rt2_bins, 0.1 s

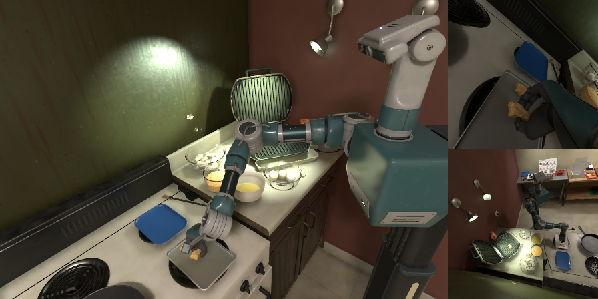R 586 13 0, 0 0 -100, 76 -65 0, 20, tips 15 30 123, 24 64 125, 6 65 125, -9 41 61, -21 40 55. Base. Camera 394 557 714, 11 -87 -49, -99 -9 -7

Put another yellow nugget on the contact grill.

0 128 128 136 128 128 128 242 128 128 128 128 128 128 128 128 128 128 128 128 128 128 128 128 128 128
